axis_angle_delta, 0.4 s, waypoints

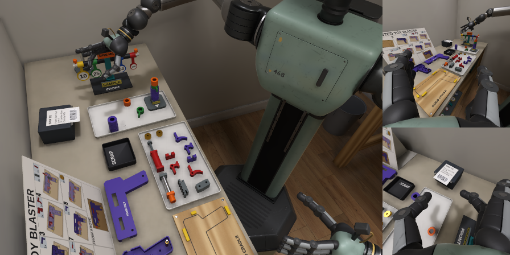R 377 -624 202, 83 -8 -55, -1 -99 12, 58, tips 0 -40 145, 23 99 133, 0 36 146, -23 103 129. L 464 192 242, 13 -99 -7, -99 -13 -10, 126, tips 0 76 145, 23 -74 147, 0 -74 147, -23 -74 147. Base. Camera 873 137 893, -55 -36 -75, -62 78 7

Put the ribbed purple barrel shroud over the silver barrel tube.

right position: 2.2 10.7 -10.3; rotation: 0.45 0.24 0.86 16.3; gripper: 5.7; thumb: 0.0 0.0 0.0; index: 0.0 0.2 -0.2; middle: 0.0 0.1 0.0; ring: 0.0 0.0 0.0
left position: 0.0 0.0 0.0; rotation: -0.26 -0.96 -0.01 0.1
base: 0.0 0.0 0.0
